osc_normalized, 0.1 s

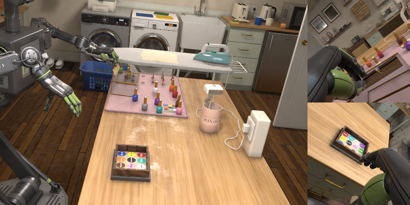R 385 -312 1058, 1 0 -100, 99 15 1, 96, tips 15 -12 123, 21 106 124, 4 106 125, -13 107 122, -28 104 102. L 365 462 996, 58 7 -81, -81 -10 -58, 0, tips 15 -39 124, 24 -53 125, 6 -53 126, -10 -41 57, -22 -41 51. Base. Camera 849 -1356 1626, -11 90 -41, 98 17 11

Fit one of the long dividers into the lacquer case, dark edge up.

[0.000, 0.000, 0.000, 0.000, 0.000, 0.000, -1.00, 0.000, 0.000, 0.000, 0.000, 0.000, 0.000, 0.000, 0.000, 0.000, 0.000, 0.000, 0.000, 0.000, 0.000, 0.000, -0.001, 0.001, 0.019, -0.017, 0.098, 0.013, 1.00, 0.000, 0.000, 0.000, 0.000, 0.000, 0.000, 0.000, 0.000, 0.000, 0.000, 0.000, 0.000, 0.000, 0.000, 0.000, 0.000, 0.000, 0.000]
